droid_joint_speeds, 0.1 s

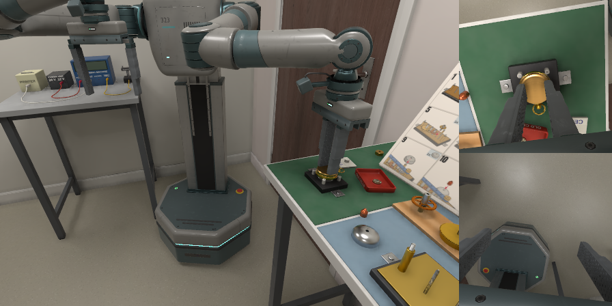R joints 93 30 -77 115 -81 102 -94, 510 -105 192, 0 0 -100, 0 -100 0, 128. L joints 84 -16 86 87 -84 -92 -139, 630 460 49, 0 0 -100, -93 -37 0, 27. Torso joints 689. Camera 1161 285 375, -87 -10 -49, -10 99 -2

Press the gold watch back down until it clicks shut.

[0.00, 0.01, 0.00, 0.01, 0.00, 0.00, 0.01, 0.00, 0.08, -0.01, -0.05, 0.05, -0.07, -0.08, -0.04, 0.79, 0.000]
